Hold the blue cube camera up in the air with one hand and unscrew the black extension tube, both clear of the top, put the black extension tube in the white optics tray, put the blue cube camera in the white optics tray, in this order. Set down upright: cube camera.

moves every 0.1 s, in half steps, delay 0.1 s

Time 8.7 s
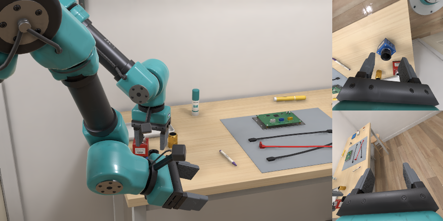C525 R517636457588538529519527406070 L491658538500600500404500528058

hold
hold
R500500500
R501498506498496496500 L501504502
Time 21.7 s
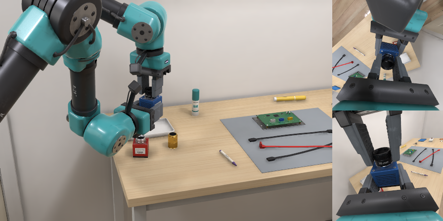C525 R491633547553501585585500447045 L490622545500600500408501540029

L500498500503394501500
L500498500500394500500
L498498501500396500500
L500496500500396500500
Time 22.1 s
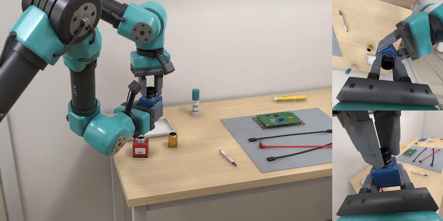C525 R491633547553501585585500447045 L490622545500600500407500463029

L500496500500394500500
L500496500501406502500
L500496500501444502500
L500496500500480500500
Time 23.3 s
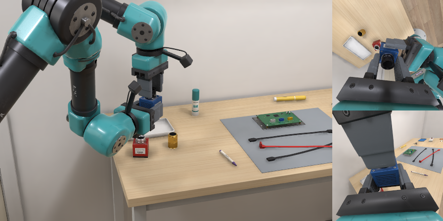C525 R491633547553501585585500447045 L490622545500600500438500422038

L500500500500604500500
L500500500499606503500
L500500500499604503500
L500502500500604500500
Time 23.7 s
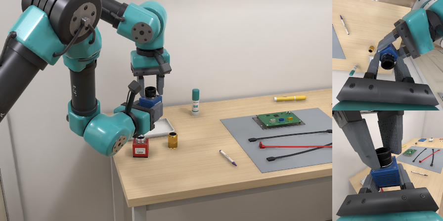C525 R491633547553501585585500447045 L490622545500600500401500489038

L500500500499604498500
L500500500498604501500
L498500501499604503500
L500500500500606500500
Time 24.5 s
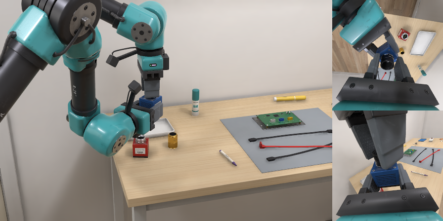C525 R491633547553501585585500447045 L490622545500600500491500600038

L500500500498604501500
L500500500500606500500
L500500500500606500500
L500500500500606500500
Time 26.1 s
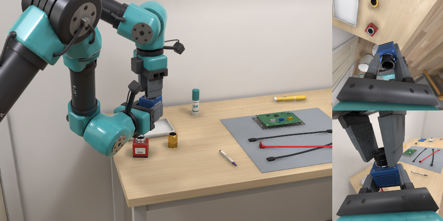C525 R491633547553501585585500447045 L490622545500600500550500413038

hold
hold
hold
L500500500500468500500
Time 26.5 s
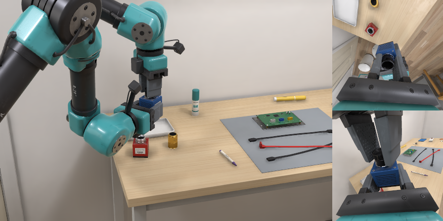C525 R491633547553501585585500447045 L490622545500600500550500413029

L500500500500426500500
L500500500500402500500
L500500500500396500500
L500500500500396500500
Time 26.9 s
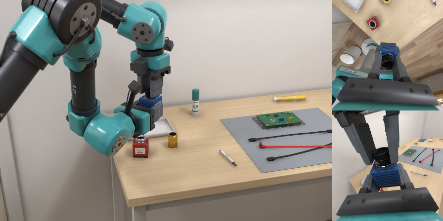C525 R491633547553501585585500447045 L490622545500600500583500445029

L500500500502394499500
L500500500502394499500
L500500500500396500500
L500500500500396500500
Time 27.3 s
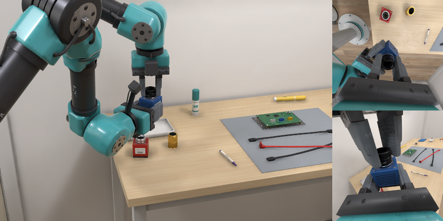C525 R491633547553500585585500447045 L490622545500600500598500521029

L500500500503394501500
L500500500503394501500
L500500500500396500500
L498500501500396500500
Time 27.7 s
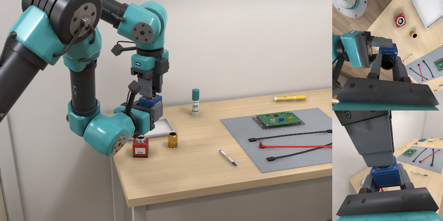C525 R491633547553500585585500447045 L490622545500600500554500584029

L500500500500396500500
L500500500502396499500
L500500500502396499500
L500500500500394500500
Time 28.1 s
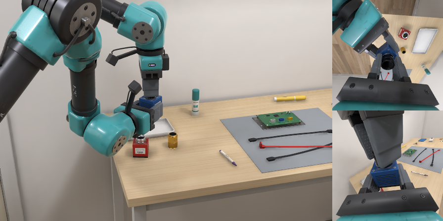C525 R491633547553500585585500447045 L490622545500600500478500598029

L500500500500394500500
L498500501503394501500
L498500501503394501500
L500500500501394502500
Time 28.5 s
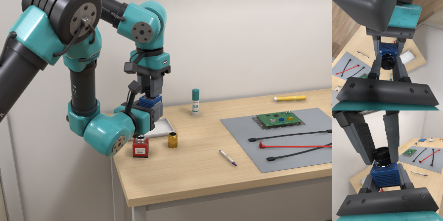C525 R491633547553500585585500447045 L490622545500600500415500553029

L500500500500396500500
L500498500500396500500
L498498501501396502500
L500496500501396502500
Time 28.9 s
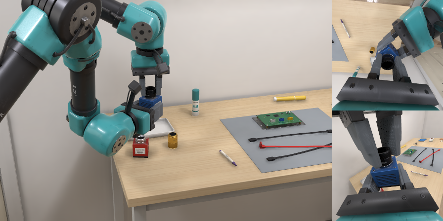C525 R491633547553501585585500447045 L490622545501600500403500476029

L500496500502396499500
L500496500502394499500
L500496500501416502500
L500496500501456502500
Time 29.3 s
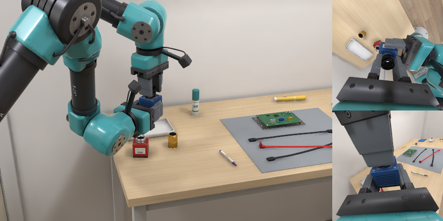C525 R491633547553500585585500447045 L490622545501600500449500414029

hold
hold
L500500500500500500510
L500502500500508500509
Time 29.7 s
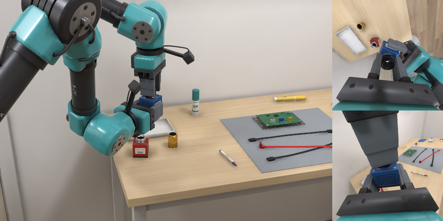C525 R491633547553500585585500447045 L490622545500600500467500406029

L500502500500546500500
L500502500500584500500
L498502501498600501500
L498500501498604501500
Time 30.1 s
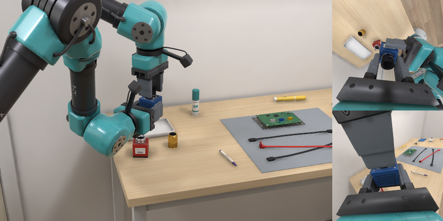C525 R491633547553501585585500447045 L490622545500600500438500422038

L500500500500606500500
L500500500500604500500
L500500500500606500500
L500500500500604500500
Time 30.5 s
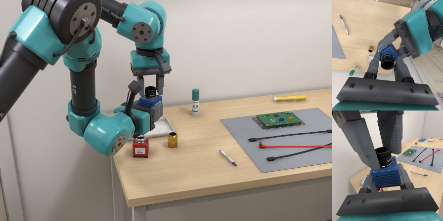C525 R491633547553501585585500447045 L490622545500600500401500489038

L500500500498606501500
L500500500499604503500
L500500500500604500500
L500500500500604500500
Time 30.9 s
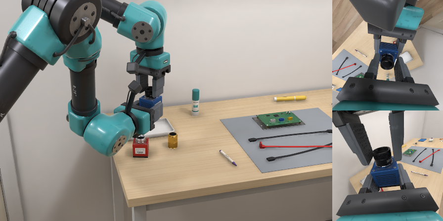C525 R491633547553501585585500447045 L490622545500600500422500563038

L500500500500604500500
L502502499500606500500
L500500500500606500500
L500500500498606501500
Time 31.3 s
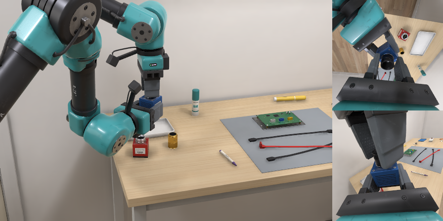C525 R491633547553501585585500447045 L490622545500600500490500600038

L500500500498604501500
L500500500500604500500
L500500500500606500500
L500500500500606500500
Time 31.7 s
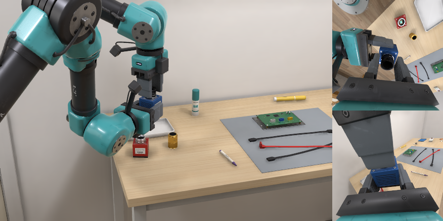C525 R491633547553501585585500447045 L490622545500600500564500577038

L500500500500604500500
L500500500500606500500
L500500500500604500500
L500500500500606500500
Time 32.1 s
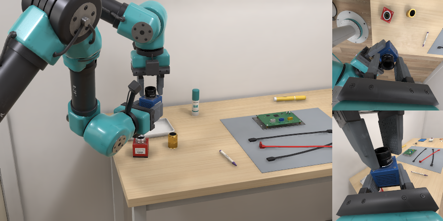C525 R491633547553501585585500447045 L490622545500600500600500508038

L500500500500606500500
L500500500498604501500
L500500500498604501500
L500500500500574500500
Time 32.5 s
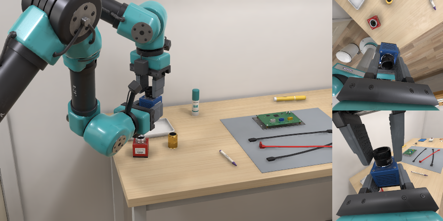C525 R491633547553501585585500447045 L490622545500600500576500435038

L500500500500530500500
hold
L500500500500500500462
hold
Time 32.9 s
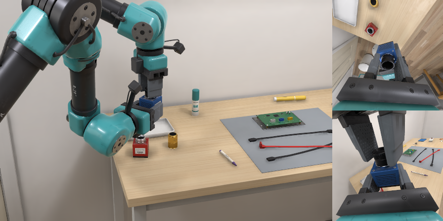C525 R491633547553501585585500447045 L490622545500600500550500413038

hold
hold
L500500500500498500500
L500500500500468500500
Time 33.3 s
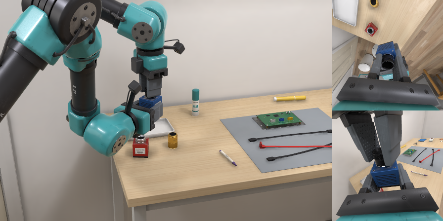C525 R491633547553501585585500447045 L490622545500600500550500413029

L500500500500426500500
L500500500502402499500
L500500500502394499500
L500500500500396500500
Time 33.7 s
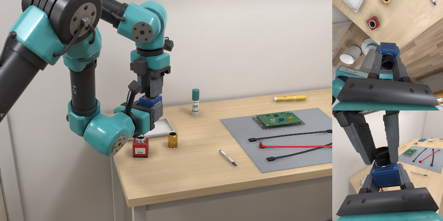C525 R491633547553500585585500447045 L490622545500600500584500445029

L500500500500396500500
L500500500501394502500
L500500500503394501500
L498500501503394501500
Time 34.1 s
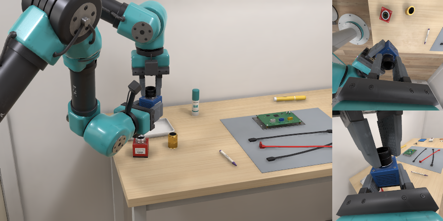C525 R491633547553501585585500447045 L490622545500600499598500521029

L498500501500396500500
L500500500500396500500
L500500500501396502500
L500500500500394500500
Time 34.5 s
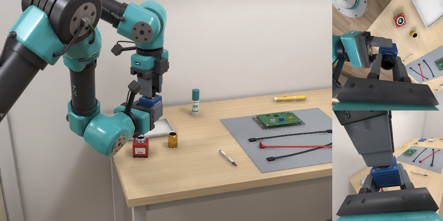C525 R491633547553501585585500447045 L490622545500600500555500584029

L500500500502394499500
L500500500502392499500
L500500500500394500500
L498500501500394500500
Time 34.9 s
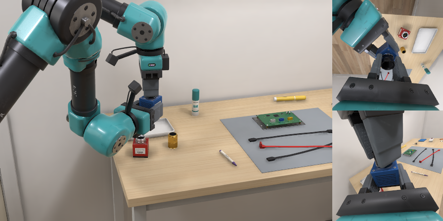C525 R491633547553500585585500447045 L490622545500600500478500598029

L500500500503396501500
L500500500503394501500
L500500500500394500500
L498500501500396500500
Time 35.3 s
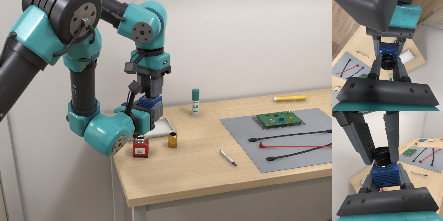C525 R491633547553500585585501447045 L490622545500600500415500552029

L500498500503396501500
L500498500503396501500
L500498500500396500500
L498496501500396500500
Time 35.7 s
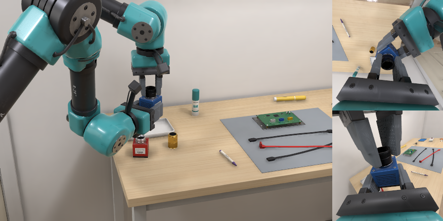C525 R491633547553501585585500447045 L490622545500600500403500476029

L500496500500394500500
L500496500500396500500
L500496500501414502500
L500496500501456502500
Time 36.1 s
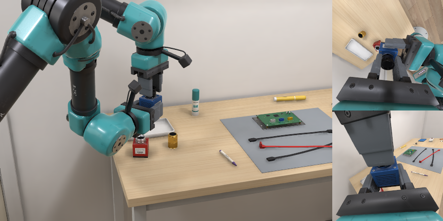C525 R491633547553501585585500447045 L490622545500600500449500414029

L500496500500488500500
hold
L500496500500500500500
L500498500500500500510
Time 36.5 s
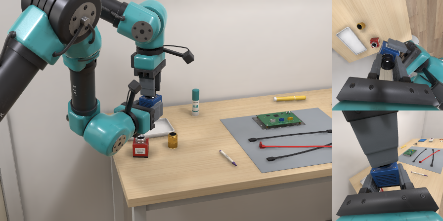C525 R491633547553500585585500447045 L490622545500600500466500406029

L500500500500500500509
L500504500500520500500
L500504500500562500500
L498502501500592500500
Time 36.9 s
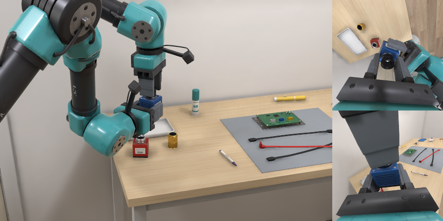C525 R491633547553501585585500447045 L490622545500600500461500408038

L500500500500604500500
L500500500501604502500
L500502500501606502500
L500502500498604501500
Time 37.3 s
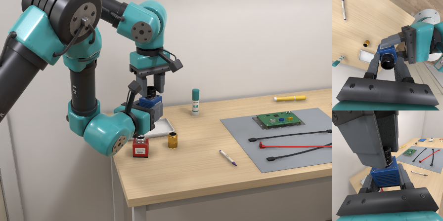C525 R491633547553501585585500447045 L490622545500600500409500458038

L500500500498604501500
L500500500500604500500
L500500500500606500500
L500500500498604501500
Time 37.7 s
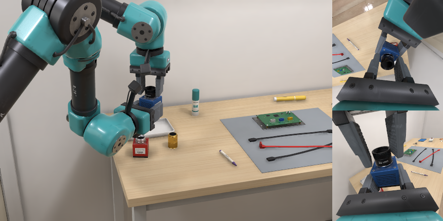C525 R491633547553501585585500447045 L490622545500600500407500536038

L500500500498606501500
L500500500500606500500
L500500500500604500500
L500500500500604500500
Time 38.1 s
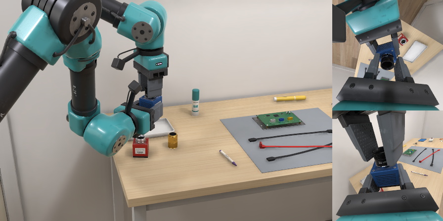C525 R491633547553501585585500447045 L490622545500600500460500592038

L500500500500606500500
L500500500500604500500
L500500500500604500500
L500500500500606500500
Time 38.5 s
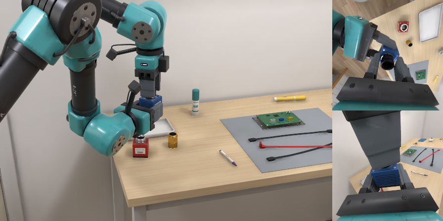C525 R491633547553501585585500447045 L490622545500600500537500593038

L500500500501604502500
L500500500501604502500
L500500500498606501500
L500500500498606501500
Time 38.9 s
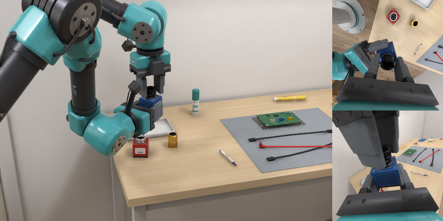C525 R491633547553501585585500447045 L490622545500600500592500539038

L500500500500606500500
L500500500500604500500
L500498500500604500500
L500500500498602501500
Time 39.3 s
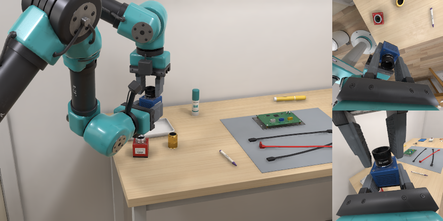C525 R491633547553501585585500447045 L490622545500600500592500460038

L500500500498594501500
L500500500500558500500
hold
hold
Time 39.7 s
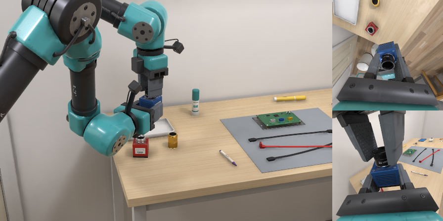C525 R491633547553501585585500447045 L490622545500600500551500414038

L500500500500500500462
hold
hold
hold
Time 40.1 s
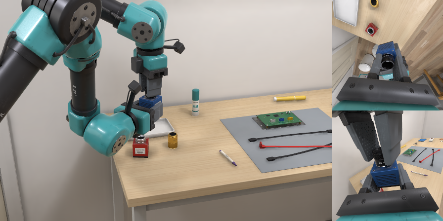C525 R491633547553501585585500447045 L490622545500600500550500413030

L500500500500490500500
L500500500500452500500
L500500500500414500500
L500500500500396500500
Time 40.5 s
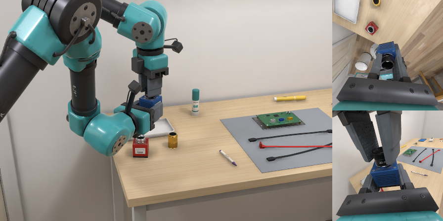C525 R491633547553501585585500447045 L490622545500600500562500422029

L500500500502396499500
L500500500502396499500
L500500500500394500500
L500500500500394500500
